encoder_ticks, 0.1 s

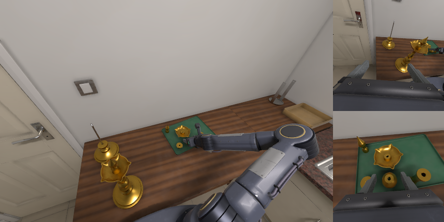R joints 70 50 50 120 35 -29 85, 493 -343 891, 68 2 -73, 3 -100 0, 68. L joints 84 -40 -16 137 41 89 64, 184 313 1168, 78 -21 -59, -18 -98 11, 110. Torso joints 576. Base. Head -19 41. Camera 51 -28 1597, 71 -24 -66, -32 -95 0
2841,2620,2619,3416,2441,1718,3018,68,3006,1588,1866,3605,2509,3061,2773,110,576,0,0,2048,1833,2519

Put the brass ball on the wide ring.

2849,2672,2610,3403,2396,1699,3019,68,3006,1588,1866,3605,2509,3061,2773,110,576,0,0,2048,1834,2518
